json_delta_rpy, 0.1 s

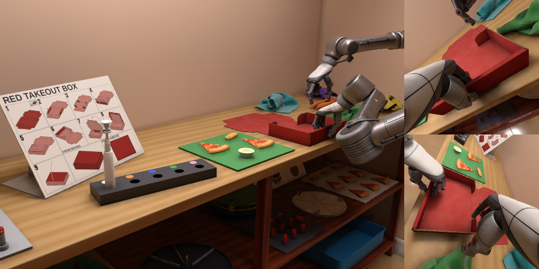R 697 -219 1005, -10 -14 -99, 60 78 -17, 46, tips 12 8 133, 16 94 134, 6 47 80, -11 44 72. L 602 -54 903, 1 0 -100, -99 16 -1, 3, tips 18 -45 131, 25 -63 135, 6 -65 135, -11 -66 131. Base. Camera 142 1432 1360, 55 -78 -30, -81 -58 0

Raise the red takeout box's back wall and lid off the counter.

{"right": {"grip": 0.45}, "left": {"position": {"x": -6.1, "y": -0.7, "z": 0.0}, "grip": 0.00}, "base": {"forward": 5.7, "left": 0.9, "turn_left": -0.1}}
